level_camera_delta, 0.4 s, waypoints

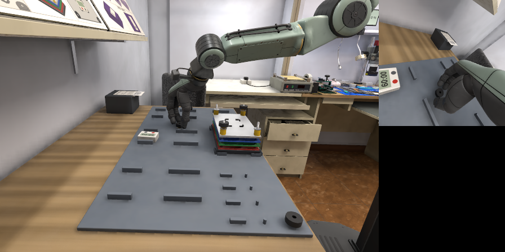R -26 249 700, 0 100 0, -52 0 86, 34, tips 20 30 148, 31 82 150, 8 83 150, -13 48 80. Base. Camera 281, 1 36 93, 100 -3 0

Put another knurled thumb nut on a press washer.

R500505500500500500499t500501500i500499500m500500500r500500500 B500500500
